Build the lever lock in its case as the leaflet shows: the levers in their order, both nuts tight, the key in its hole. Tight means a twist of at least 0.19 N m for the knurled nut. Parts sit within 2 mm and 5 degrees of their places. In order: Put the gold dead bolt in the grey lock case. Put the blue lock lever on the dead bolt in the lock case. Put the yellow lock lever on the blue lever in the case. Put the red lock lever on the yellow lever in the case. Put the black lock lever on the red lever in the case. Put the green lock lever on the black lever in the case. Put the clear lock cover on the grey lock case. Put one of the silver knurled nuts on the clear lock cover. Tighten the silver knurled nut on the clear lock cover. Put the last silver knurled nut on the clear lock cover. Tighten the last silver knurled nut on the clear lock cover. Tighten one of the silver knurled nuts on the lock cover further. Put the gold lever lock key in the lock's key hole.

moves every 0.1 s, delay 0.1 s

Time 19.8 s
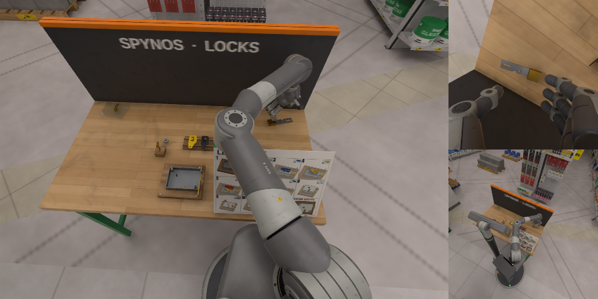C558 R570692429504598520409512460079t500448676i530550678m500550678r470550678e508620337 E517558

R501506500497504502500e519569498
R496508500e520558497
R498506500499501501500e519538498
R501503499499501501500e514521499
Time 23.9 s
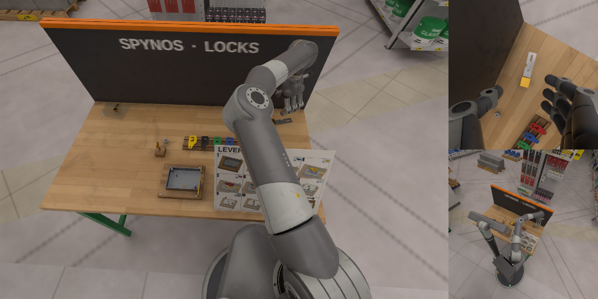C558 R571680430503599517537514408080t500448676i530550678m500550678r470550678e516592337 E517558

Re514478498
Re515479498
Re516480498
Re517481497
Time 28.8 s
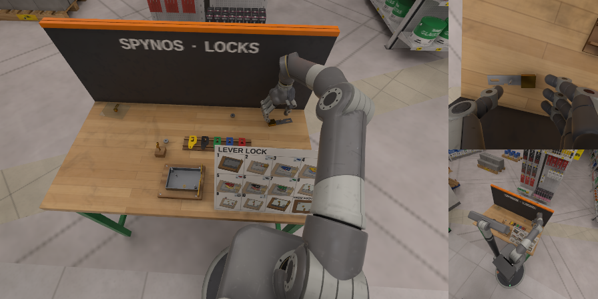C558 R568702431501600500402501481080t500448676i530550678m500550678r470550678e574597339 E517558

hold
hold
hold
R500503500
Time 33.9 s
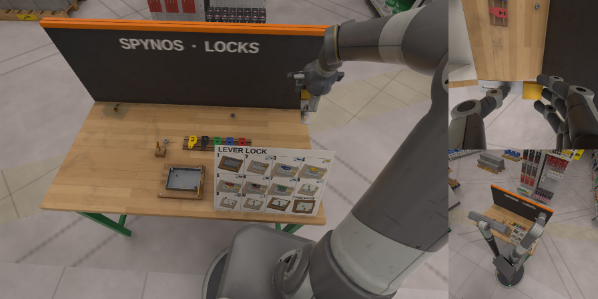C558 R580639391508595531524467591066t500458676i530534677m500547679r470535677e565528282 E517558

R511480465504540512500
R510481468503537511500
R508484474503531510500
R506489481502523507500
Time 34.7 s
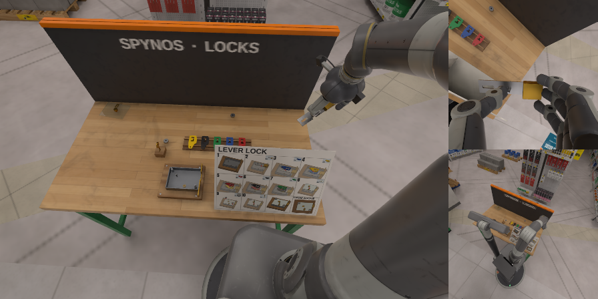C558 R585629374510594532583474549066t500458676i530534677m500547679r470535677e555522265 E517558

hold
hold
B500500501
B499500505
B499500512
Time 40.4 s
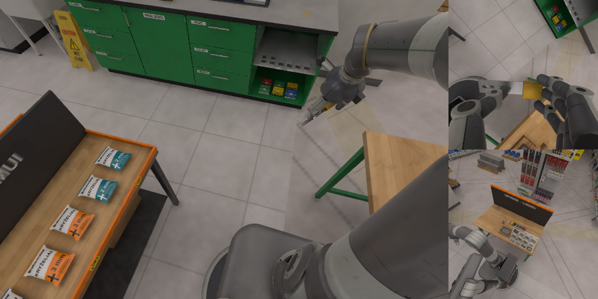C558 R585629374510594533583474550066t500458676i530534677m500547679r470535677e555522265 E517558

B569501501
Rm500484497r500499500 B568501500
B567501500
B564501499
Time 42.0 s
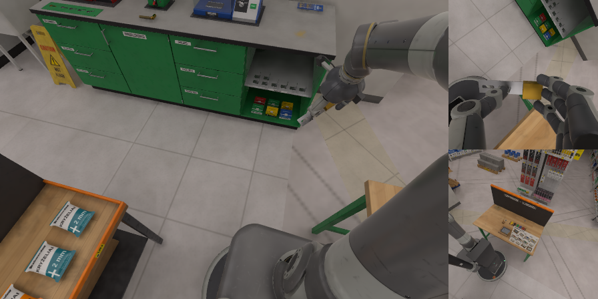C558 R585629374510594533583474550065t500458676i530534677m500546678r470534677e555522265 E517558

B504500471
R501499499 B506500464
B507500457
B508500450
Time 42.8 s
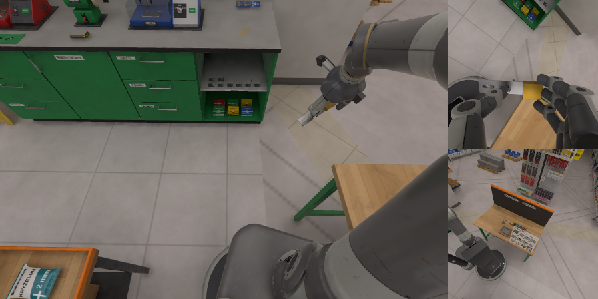C558 R586629374511594532583474549065t500458676i530534677m500546678r470534677e555522265 E517558

R501499499 B512500427
B513500423
B513499419
B513499416
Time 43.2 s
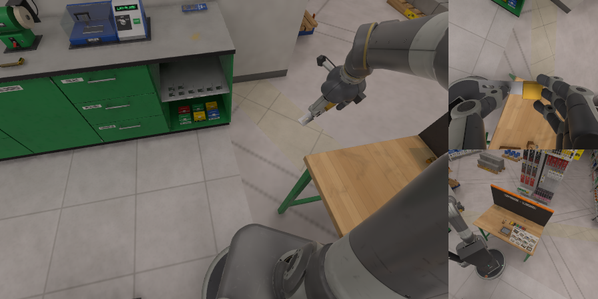C558 R586629374510594532583474549065t500458676i530534677m500546678r470534677e555522265 E517558

Rt500508499r500501500 B514499416
B514499416
B514499415
B514499415
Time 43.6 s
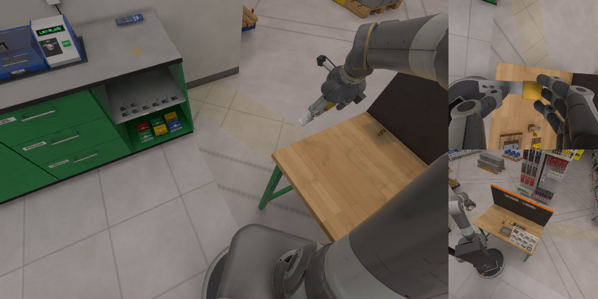C558 R586629374510594532583474549066t500458676i530534677m500546678r470534677e555522265 E517558

Rt500510498m500485498 B513499416
B513499418
B513499421
B513499424
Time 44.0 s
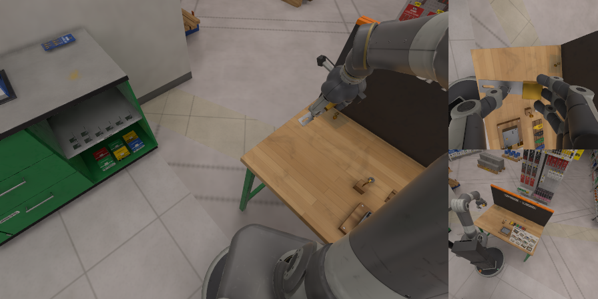C558 R586629374510594532583474549065t500458676i530534677m500546678r470535677e555522265 E517558

B512499428
B511499432
B510499437
B509500443
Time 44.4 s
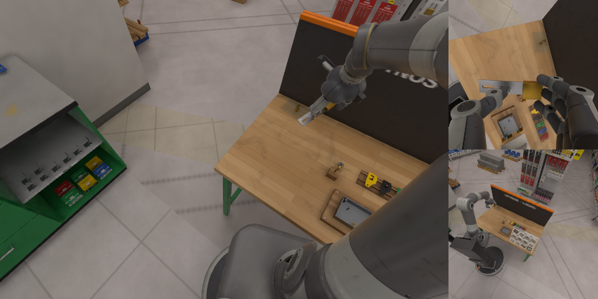C558 R586629374510594532583474549065t500458676i530534677m500546678r470535677e555522265 E517558

R499499499 B509500449
B508500455
R499499500 B506500462
B505500469
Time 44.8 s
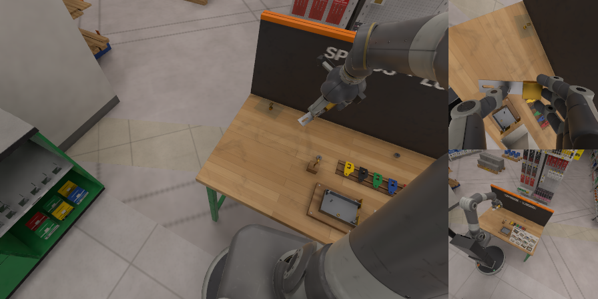C558 R586629374510594532583474549065t500458676i530534677m500546678r470535677e555522265 E517558

B504500475
R499499500 B503500482
R499499500 B502500490
hold
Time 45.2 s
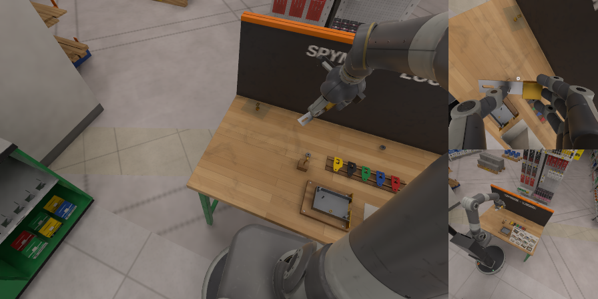C558 R586629374510594532583474549065t500458676i530534677m500546678r470535677e555522265 E517558

hold
R502503496500501500500 B500500500
R505508492500503501500
R509515486500507502500
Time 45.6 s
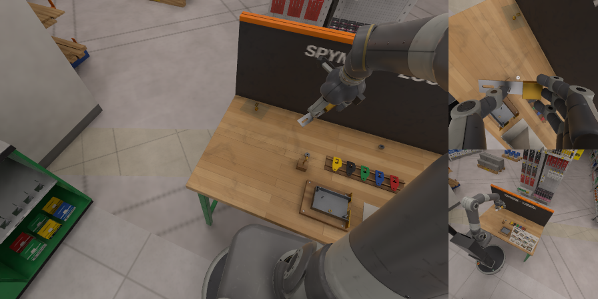C558 R586631373510594532584475547065t500458676i530534677m500546678r470535677e555522265 E517558

R513521480500510502500
R517529473500512502500
R520535467500514503500
R522538465500515503500
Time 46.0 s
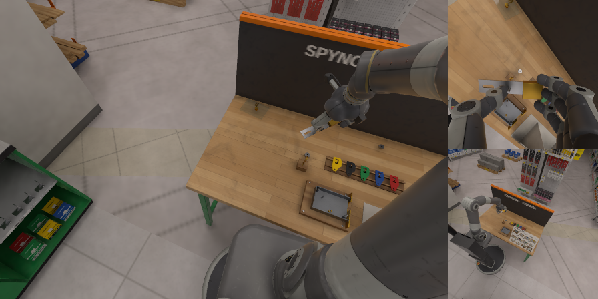C558 R594643361512595530592478531065t500458676i530534677m500546678r470535677e556522265 E517558

R522538465500516503500
R522538465500516503500
R521538465500516502500
R522538465500517502500
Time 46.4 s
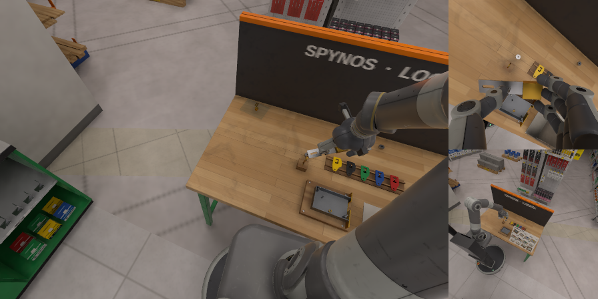C558 R603661346515595527598482508065t500458676i530534677m500546678r470535677e561523268 E517558

R522538465499516503500
R522538466498516505500
R522537466496516507500
R522538466494516509500
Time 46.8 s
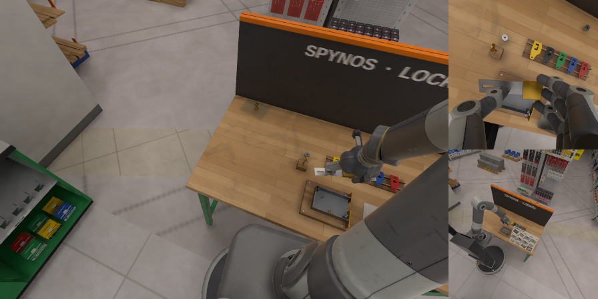C558 R613678331513597520598490483065t500458676i530534677m500546678r470535677e573527274 E517558

R523537467493515510500
R520535471493513510500
R516532476493511508500
R511526484495508505500e527519511
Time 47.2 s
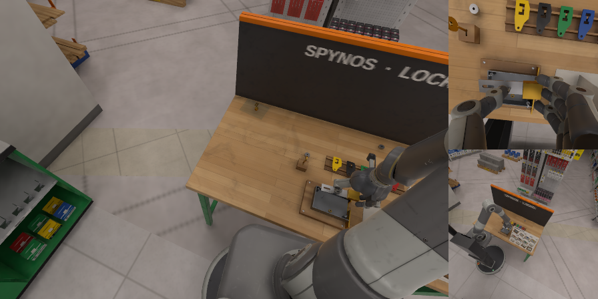C558 R621694318501600508593502464065t500458676i530534677m500546678r470535677e589537281 E517558

R506519491497505503500
R503512495
R501506498499501500500
R500502500
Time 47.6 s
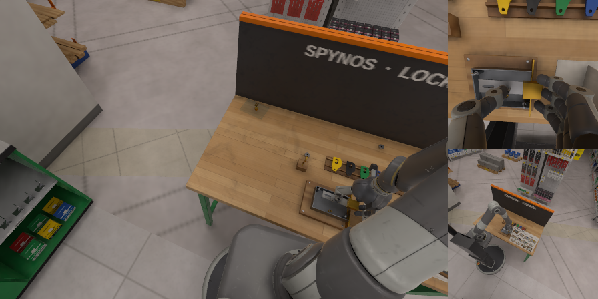C558 R623701315498600505591504459065t500458676i530534677m500546678r470535677e596541283 E517558

hold
hold
hold
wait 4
R499500500500499500500
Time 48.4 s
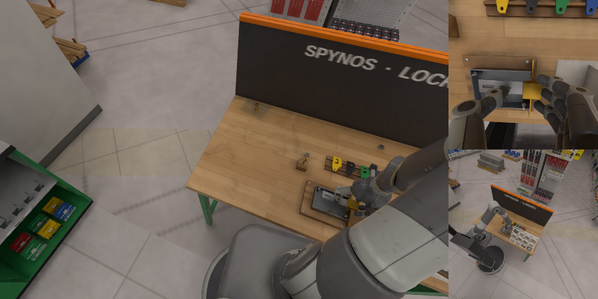C558 R623701315499600505591503459065t500458676i530534677m500546678r470535677e596541284 E517558

R499501501
R499503501500499500500
R499505501
R499505501501499500500
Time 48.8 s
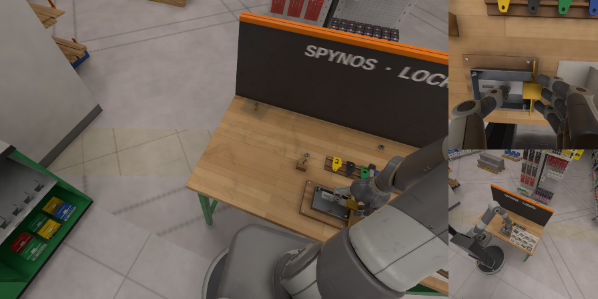C558 R623703315498600505592503461065t500458676i530534677m500546678r470535677e597543285 E517558

R499504501
R499503500
hold
R499502499
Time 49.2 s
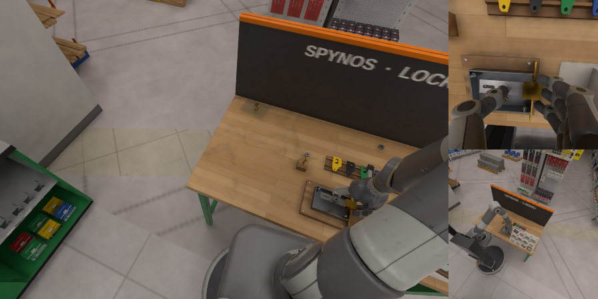C558 R622704316498600506592504461064t500459676i530534677m500545678r470535677e598543285 E517558

hold
Rt500507499m500488498
Rt500506499m500489498
Ri500501500m500490498
Rt500505499r500501500
Rm500490499
hold
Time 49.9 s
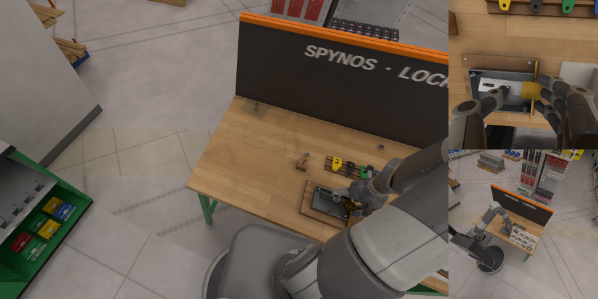C558 R622704316498600506592504462062t500459676i530535677m500545678r470535677e598543285 E517558

Rm500488498
R500499500
R500498500t500506499
R500496500
R500494501
R500494501
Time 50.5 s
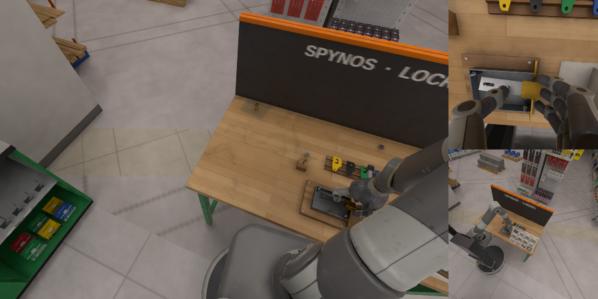C558 R622703316498600506592504462060t500460676i530535677m500544678r470535677e597543284 E517558

R500496501
Rt500503500m500492499
Rt500503500i500501501m500493500
Rt500501500i500502501m500494500r500502501
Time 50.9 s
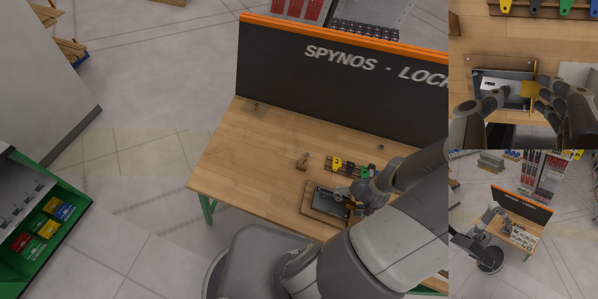C558 R623702316498600506592504461058t500462675i530535677m500543678r470535677e596542284 E517558

hold
Rt500497501i500502500m500498500r500502501
Rm500499500
Rr500501500
Rm500498500
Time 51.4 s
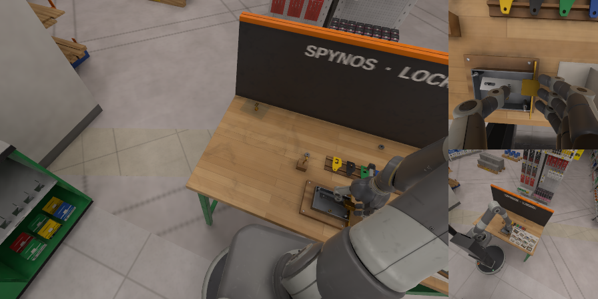C558 R623702316499600506592503461056t500460676i530538678m500539678r470538678e596542284 E517558

Rt500499500
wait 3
R499500499501500500500m500498500
R499500499502500499500
R499500498504500498500
R499500497507499497500m500498500
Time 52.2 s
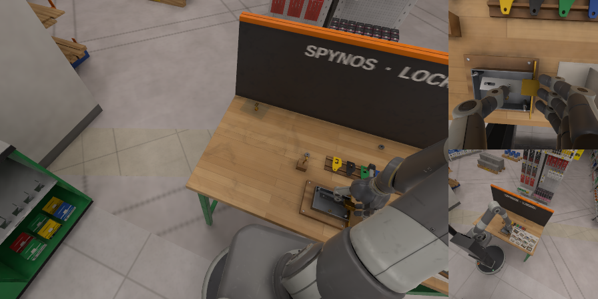C558 R622702316500600508592503462056t500460676i530538678m500539678r470538678e597541282 E517558

R499499497508499497500m500497500
R499498497508500497500
R499499497508500497500
R499499497509499497500
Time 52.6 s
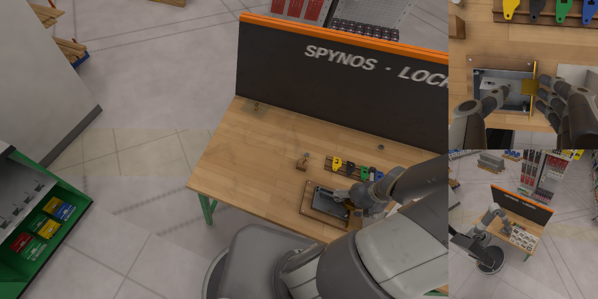C558 R622701315505598519593503463054t500460676i530538678m500537678r470538678e601540273 E517558

R500499497509499497500
R500498496509500497500m500500499
R499499497508500497500m500501500
R500499498508499496500m500502500
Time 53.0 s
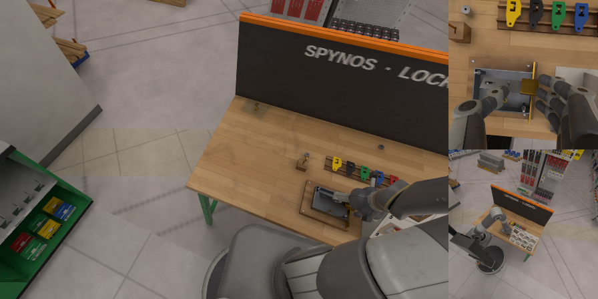C558 R622701314509595531593503464053t500460676i530538678m500536678r470538678e607542260 E517558

R500499497509499496500
R499499497509500497500
R499500497508500497500
R500501498507499497500
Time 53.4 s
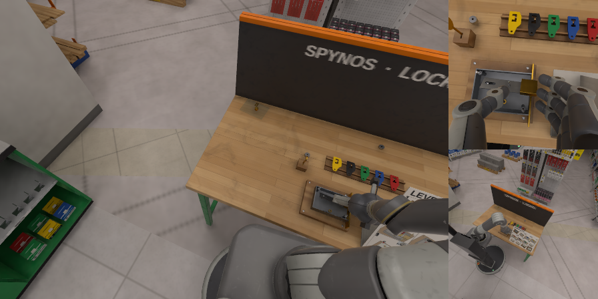C558 R622700313514589542594502465055t500460676i530538678m500538678r470538678e612546249 E517558

hold
R500501500502500500500
R499501500
hold
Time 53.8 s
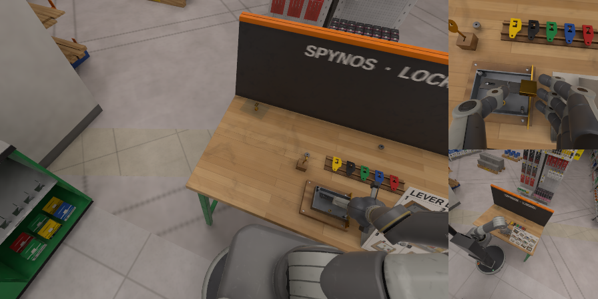C558 R622700313516587547594502466055t500460676i530538678m500538678r470538678e615548245 E517558

hold
hold
hold
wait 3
R500500500501500499500
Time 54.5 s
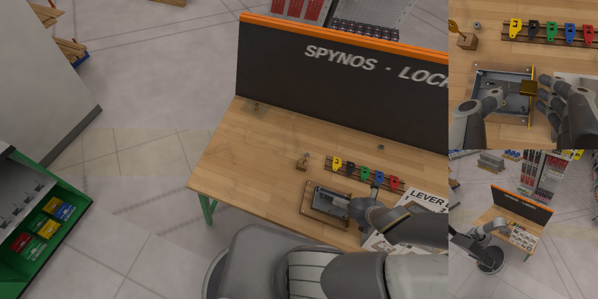C558 R622700312516587547594502466055t500460676i530538678m500538678r470538678e615548245 E517558

R501500501502500499500
R503500501503500499500
R503501500504499499500
R503501500504499499500
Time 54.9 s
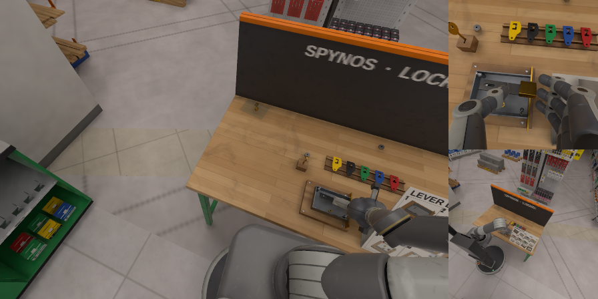C558 R623701313517584551594502466055t500460676i530538678m500538678r470538678e617551241 E517558

R504501500504500498500
R503501500504500498500
R502501500504499499500
R502501499505499499500
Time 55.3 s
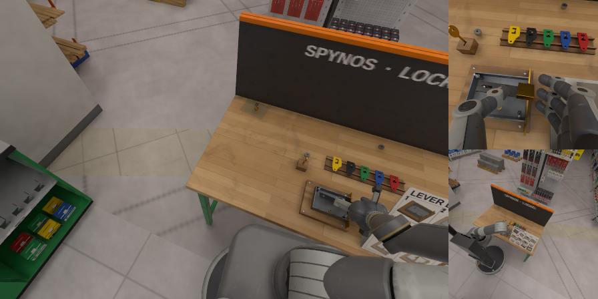C558 R624701313518581556594501467055t500460676i530538678m500538678r470538678e620555235 E517558

R502501499505500498500
R501501499504500499500
R502501499504500499500
R501501499504499498500
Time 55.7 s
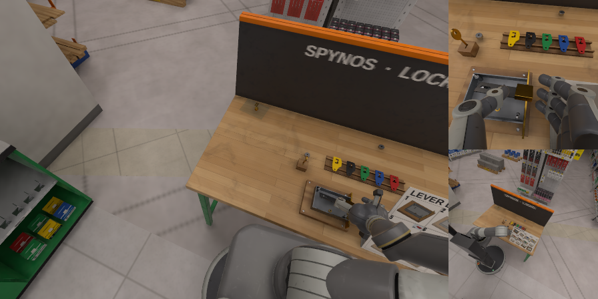C558 R625701313520577561595502468055t500460676i530538678m500538678r470538678e622560228 E517558

R501501498504499498500
R501501498505500499500
R501501498505500499500
R500501498504499499500
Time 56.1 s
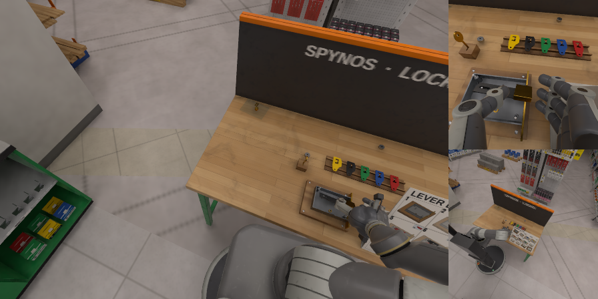C558 R625702312521572566595501468055t500460676i530538678m500538678r470538678e624565221 E517558

R500501498504499498500
R499502498504500498500
R498501498504500499500e502511490
R498501498504499499500e502509492
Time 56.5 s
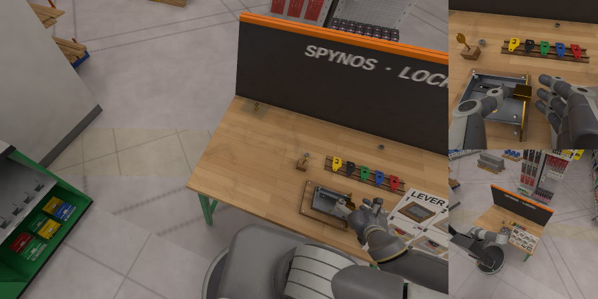C558 R625702311522568570595501469055t500460676i530538678m500538678r470538678e625570215 E517558

R498501499505499498500e503509493
R498501498505500498500
R497501498504500499500e502509494
R497501498504499499500e503508497
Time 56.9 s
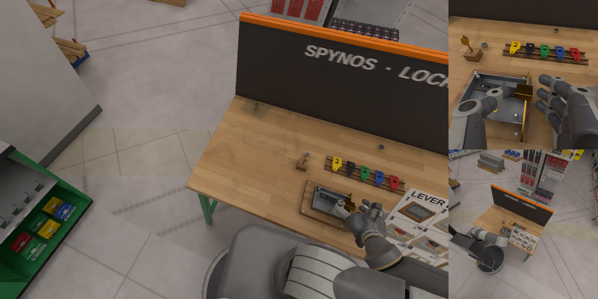C558 R624702311523562575595500470055t500460676i530538678m500538678r470538678e626574212 E517558

R496502499504499499500
R496501498504500498500e503510496
R496501497504500498500e503508499
R496501499504500499500e503509499
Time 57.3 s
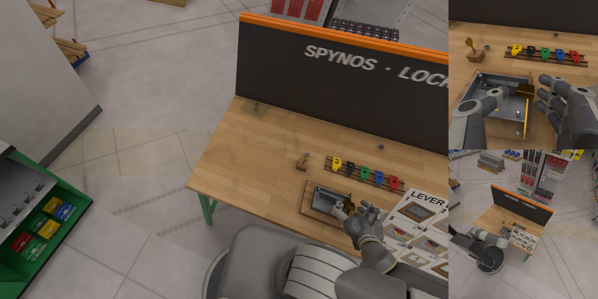C558 R622703310524557579596500471055t500460676i530538678m500538678r470538678e627578211 E517558

R498502499504500499500e504509498
R499502499504499499500e504508500
R499502499503499499500
R500502500502500499500e504504506
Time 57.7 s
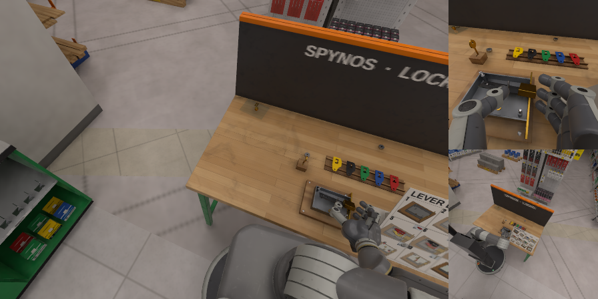C558 R622703310524552582596500471055t500460676i530538678m500538678r470538678e629581210 E517558

R500502500e504500509
Re502500505
hold
R500500499
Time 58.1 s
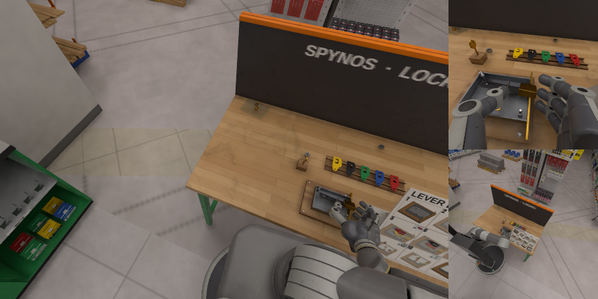C558 R622704310525551582596500471056t500460676i530538678m500538678r470538678e630581213 E517558

hold
hold
R500499500e501496505
R500498500e502493511
R500496501e501491511
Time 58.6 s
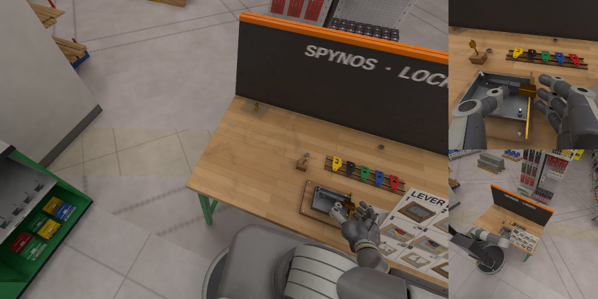C558 R622704309525552582596500471056t500460676i530538678m500538678r470538678e630580215 E517558

R500494501e499491509
R500495500
R499497500
hold
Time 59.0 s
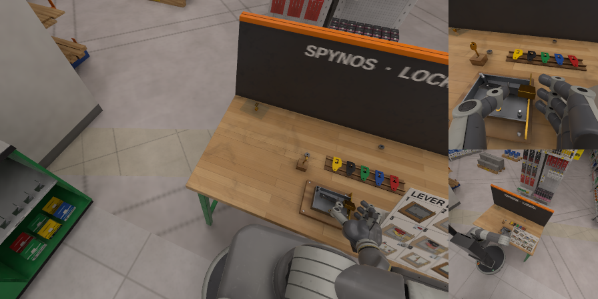C558 R622702309525552582596500471055t500460676i530538678m500538678r470538678e630577217 E517558

hold
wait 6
R500500500501500500500
R500500500502499500500
R501501499504499499500
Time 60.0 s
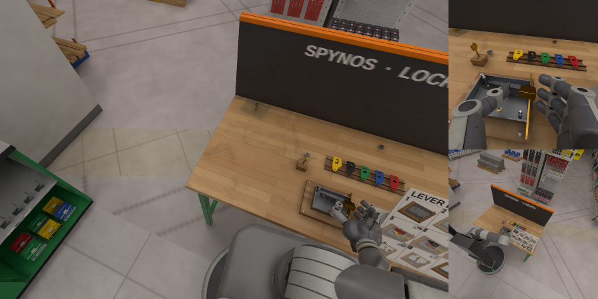C558 R622701309525551583596500471055t500460676i530538678m500538678r470538678e630578216 E517558

R501502499506499499500
R501502499507499499500e503518489
R501502499508498499500e504518493
R501503500508498499500e505519496
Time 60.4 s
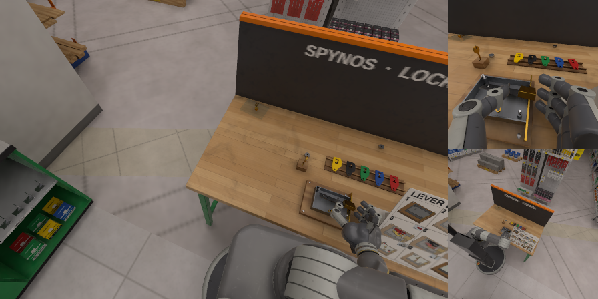C558 R622702309524543587596501473055t500460676i530538678m500538678r470538678e631585212 E517558

R501503500508498499500e506517499
R501503500507499499500e506516501
R500503499506499499500
R499503500504499499500e505509504
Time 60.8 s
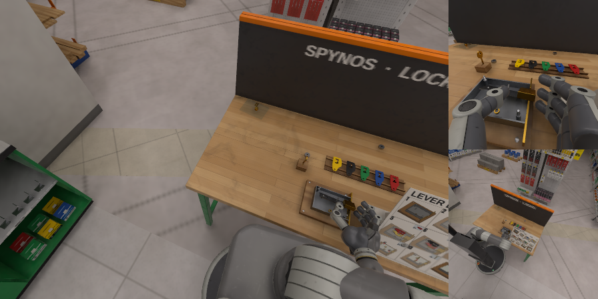C558 R622703309522532592597502476055t500460676i530538678m500538678r470538678e633593211 E517558

hold
R500501501e502501505
Re501500503
hold
